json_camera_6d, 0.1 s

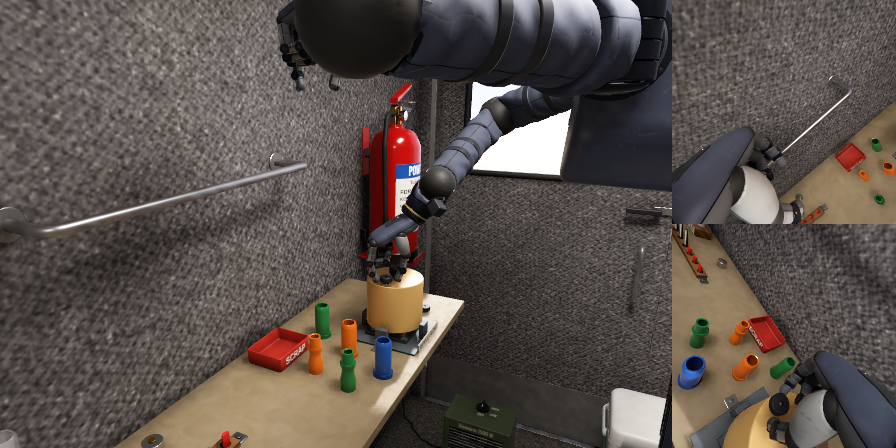R 109 111 1028, 2 96 27, -100 2 3, 17, tips 15 24 124, 15 70 126, 6 43 72, -10 40 65, -21 39 58. L -28 -207 695, 2 96 27, 81 15 -57, 29, tips 15 -17 125, 15 -77 126, 6 -44 74, -10 -40 66, -21 -39 60. Base. Camera 1305, -2 -96 -27
{"right": {"position": [0.109, 0.111, 1.028], "rotation": [-0.020, 0.266, -0.964, -1.000, 0.016, 0.025], "gripper": 0.017, "thumb": [0.015, 0.024, 0.124], "index": [0.015, 0.070, 0.126], "middle": [0.006, 0.043, 0.072], "ring": [-0.010, 0.040, 0.065], "little": [-0.021, 0.039, 0.058]}, "left": {"position": [-0.028, -0.207, 0.695], "rotation": [0.585, -0.230, 0.778, 0.811, 0.147, -0.567], "gripper": 0.029, "thumb": [0.015, -0.017, 0.125], "index": [0.015, -0.077, 0.126], "middle": [0.006, -0.044, 0.074], "ring": [-0.010, -0.040, 0.066], "little": [-0.021, -0.039, 0.060]}, "base": [0.000, 0.000, 0.000]}

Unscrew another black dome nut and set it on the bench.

{"right": {"position": [0.107, 0.111, 1.026], "rotation": [-0.487, 0.248, -0.837, -0.873, -0.121, 0.472], "gripper": 0.018, "thumb": [0.015, 0.025, 0.124], "index": [0.015, 0.070, 0.126], "middle": [0.007, 0.043, 0.073], "ring": [-0.010, 0.040, 0.065], "little": [-0.021, 0.039, 0.059]}, "left": {"position": [-0.029, -0.206, 0.694], "rotation": [0.585, -0.231, 0.778, 0.811, 0.147, -0.566], "gripper": 0.029, "thumb": [0.015, -0.016, 0.125], "index": [0.015, -0.077, 0.126], "middle": [0.006, -0.044, 0.074], "ring": [-0.010, -0.040, 0.066], "little": [-0.021, -0.039, 0.060]}, "base": [0.000, 0.000, 0.000]}
